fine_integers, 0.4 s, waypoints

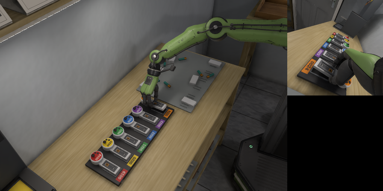R 294 -724 54, 1 10 -100, 98 -18 -1, 29, tips 17 23 124, 24 66 126, 7 67 125, -10 43 56. Base. Camera 1052 -356 918, -63 -34 -70, -43 90 -5
29380,-72425,5364,-23592,-19671,-1076,2855,1665,2287,12439,2430,6616,12578,669,6667,12534,-987,4297,5593,0,0,0

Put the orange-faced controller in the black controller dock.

29369,-72477,5094,-23671,-19717,-956,1370,1912,4518,11830,2235,5324,12186,609,5715,12189,-986,4305,5595,0,0,-1
